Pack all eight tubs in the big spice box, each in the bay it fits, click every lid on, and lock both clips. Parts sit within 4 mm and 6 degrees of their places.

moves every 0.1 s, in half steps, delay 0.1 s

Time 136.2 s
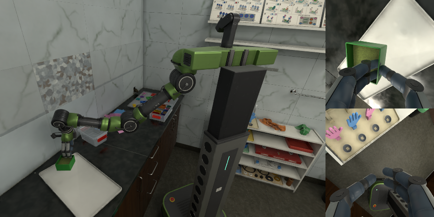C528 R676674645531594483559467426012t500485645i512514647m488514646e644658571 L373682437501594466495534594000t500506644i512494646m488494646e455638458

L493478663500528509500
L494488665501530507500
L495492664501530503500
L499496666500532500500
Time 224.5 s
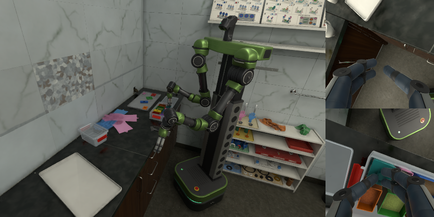C528 R524703651502600497511497401004t500489645i512511646m488509646e605668612 L496684454471584454494547588012t500515645i512486647m488486646e585661501

Re495524502 L502520501e498522499
Re491536504 L502528501e498532499
Re489538503 L502530501e498534499
R502500501e489536503 L502528501e498532499
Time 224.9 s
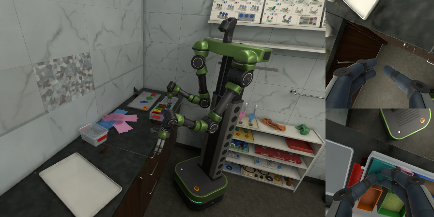C528 R524703651502600497511497401004t500489645i512511646m488509646e604671612 L496688454471584454494547588012t500515645i512486647m488486646e585664501

Re492526502 L502522501e498524499
hold
hold
hold
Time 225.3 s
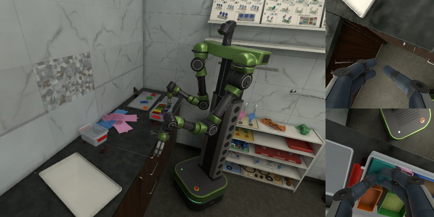C528 R524703651502600497511497401004t500489645i512511646m488509646e603676613 L496691454471584454494547588012t500515645i512486647m488486646e585668501

R499504502498500499500
R498508504497502496500
R498512504
R501516503
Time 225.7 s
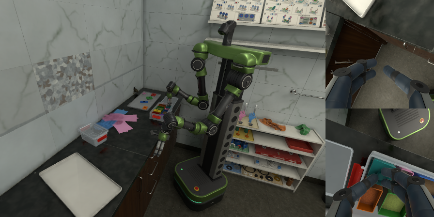C528 R524703651503600496510496401004t500489645i512511646m488509646e602676613 L496691454470584454494547588012t500515645i512486647m488486646e585668501

R502520501
R502522501
Rt500509497i500492498m500493498
hold
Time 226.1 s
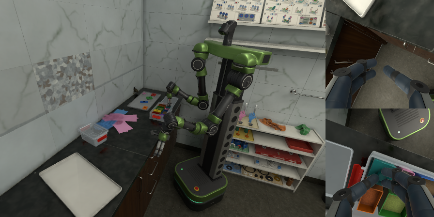C528 R524704652502600497510496401004t500490644i512512646m488509646e602676613 L496691454470584454494546588012t500515645i512486647m488486646e585668501

hold
R501514498t500504499i500496499m500497499 L502492505499500502500
R501506498t500501500i500499500m500499500 L507484508497500505500
Rt500499500i500501500m500501500 L516472516494500511500
R501504498t500497500i500503500m500503500 L527460522492502514500
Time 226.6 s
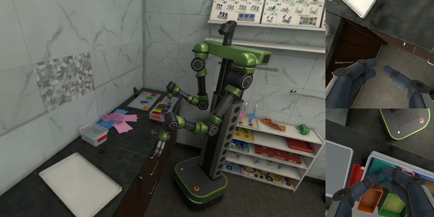C528 R524704651503600496510496401005t500489644i512512646m488510646e602676613 L497690454469583453493547588012t500515645i512486647m488486646e586668501

R503494499t500496500i500504500m500504500 L534450525490502518500
R501482503t500495500i500505500m500505500 L538448527490502518500
R496472516t500496500i500504500m500505500 L531458522491500516500
R486468534500502500500i500502500m500504500 L524470515494500511500
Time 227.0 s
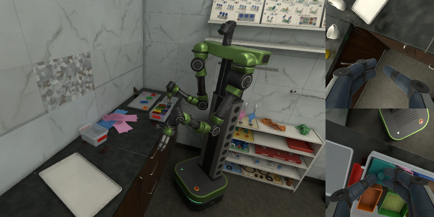C528 R523702652503600496510496401013t500485644i512516646m488514646e601677613 L502682459460577449489551585012t500515645i512486647m488486646e592672505

R473472563500506500500t500497501m500504500
R459478592502510501500m500503501
R449486618502512501500i500501501 L501498503
R442492637501512503500t500498501
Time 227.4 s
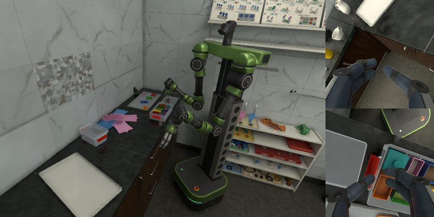C528 R518698663503600496506496400019t500482645i512518646m488518646e590679615 L504679460458574448487552584012t500515645i512486647m488486646e596674506

R440496645501514503500
R439496649502514501500
R440498647504514502500 L504498500
R439498646504514502500
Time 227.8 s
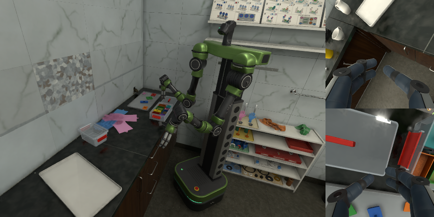C528 R507697687502600495498495400021t500481645i512519647m488519647e570680625 L503679460458574448487552584012t500515645i512486647m488486646e596674506

R437498645504514502500
R437498645504514502500
R437500645504514502500
R437504645504514502500
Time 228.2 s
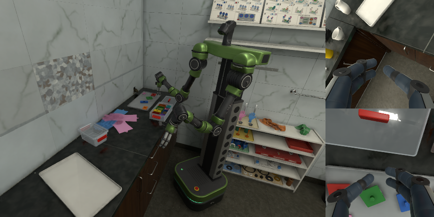C528 R496697713501600496490496401021t500480645i512519647m488519647e554675641 L504679460458574448487552584012t500515645i512486647m488486646e596674506

R438512644504514502500
R440522636504514502500
R450538612503512504500
R463548585503510504500
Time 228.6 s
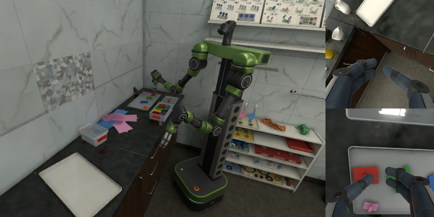C528 R485700737501600496482497402021t500480645i512519647m488519647e541664659 L504679460458574448487552584012t500515645i512486647m488486646e596674506

R479550550
R489540524
R496524507
hold
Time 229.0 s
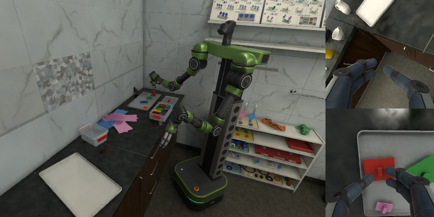C528 R481708747500600497478497402021t500480645i512519647m488519647e535656667 L504679460458574448487552584012t500515645i512486647m488486646e596674506

R501502498
hold
hold
hold
hold
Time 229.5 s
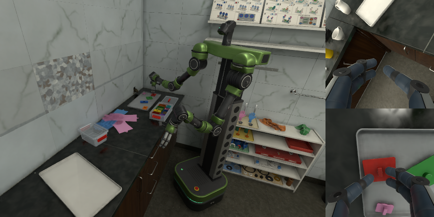C528 R480709747499600497478497402021t500480645i512519647m488519647e535656667 L504679460458574448487552584012t500515645i512486647m488486646e596674506

hold
hold
R502496496
hold
hold
R503498499
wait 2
R504506500
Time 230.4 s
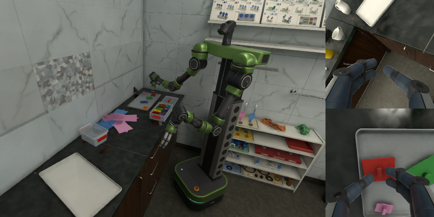C528 R480709746499600497478497402021t500480645i512519647m488519647e535656667 L504679460458574448487552584012t500515645i512486647m488486646e596674506

R504516500
R504524500
R503524499
R503516499
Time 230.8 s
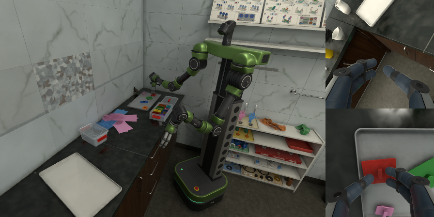C528 R481711747499600497478497402021t500480645i512519647m488519647e535656667 L504679460458574448487552584012t500515645i512486647m488486646e596674506

hold
hold
Rt500504500i500495500m500496500
Rt500505500i500494500m500495500
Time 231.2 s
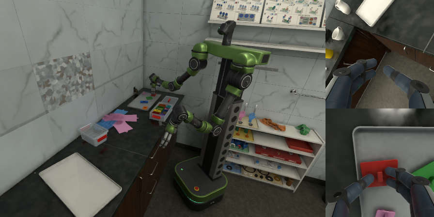C528 R481714747499600497478497402021t500480645i512519647m488519647e535656667 L504679460458574448487552584012t500515645i512486647m488486646e596674506

Rm500495500
Rt500505500i500494500m500495500
Rt500505500i500494500m500495500
Rt500505500i500499499m500495500
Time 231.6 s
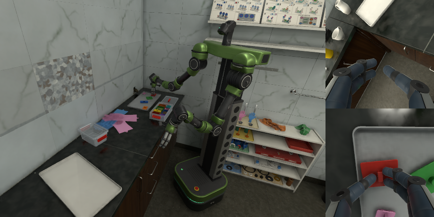C528 R481714747499600497478497402011t500485645i512513647m488514647e535656667 L504679460458574448487552584012t500515645i512486647m488486646e596674506

Rt500501500i500500499m500497500
Rt500504498i500495498m500497498
Rt500508496i500491497m500494497
Rt500511495i500489496m500492496
hold
Rm500492497
